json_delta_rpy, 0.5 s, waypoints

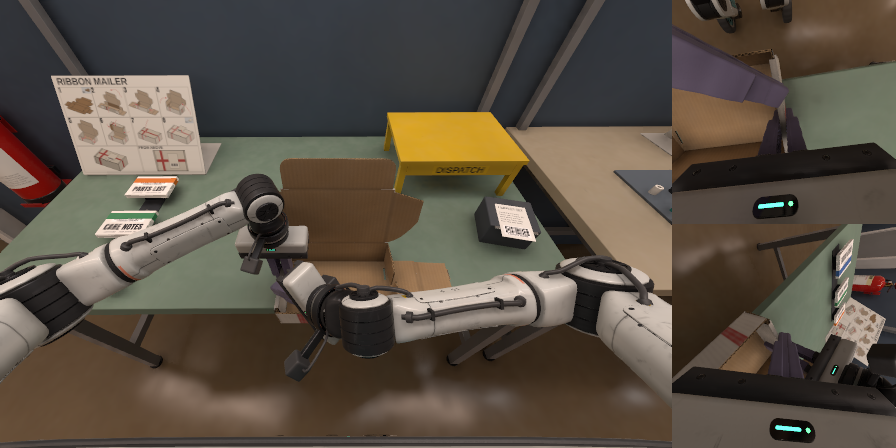R 383 113 98, 49 58 -65, 42 49 76, 0. L 441 117 34, 1 0 -100, 0 100 0, 9. Base. Head 0 50. Camera 146 0 577, 65 0 -76, 0 -100 0

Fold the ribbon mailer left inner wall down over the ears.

{"right": {"position": {"x": 1.2, "y": -5.9, "z": -30.7}}, "left": {"position": {"x": 0.0, "y": 2.3, "z": -4.0}, "rotation": {"roll": 0.1, "pitch": 0.4, "yaw": 0.3}, "grip": 0.06}, "base": {"forward": -0.1, "left": 0.0, "turn_left": 0.0}, "head": {"pan": -0.1, "tilt": 0.0}}
